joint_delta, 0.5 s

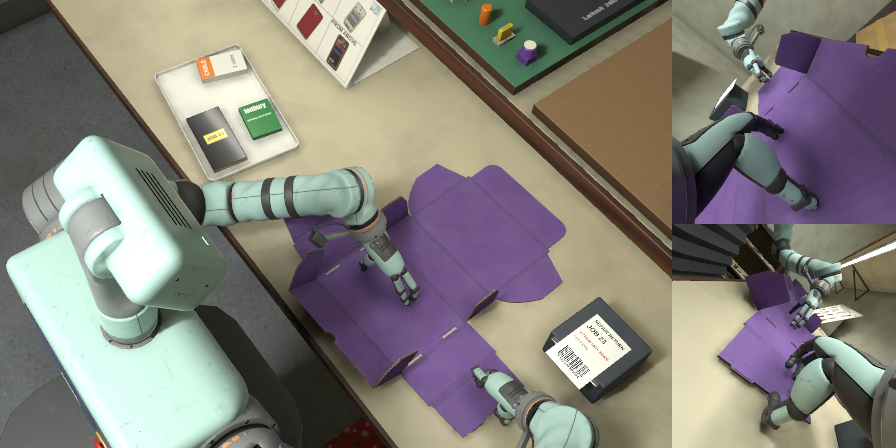R joints 29 54 -33 87 128 -75 -54, 441 -233 7, 2 22 -97, 8 97 22, 25, tips 13 13 92, 14 63 91, 5 37 62. L joints 32 19 -30 96 80 -90 -8, 435 25 13, 1 -3 -100, -22 98 -3, 81, tips 13 11 102, 17 -89 104, 4 -89 105. Torso joints 295. Base. Camera -35 -470 1312, 31 42 -85, 81 -59 0

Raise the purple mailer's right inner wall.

R490501531504594493467485t501506498i500500500m500500500 L492497502486497513478500t501495501i500500500m500499501 B500500500
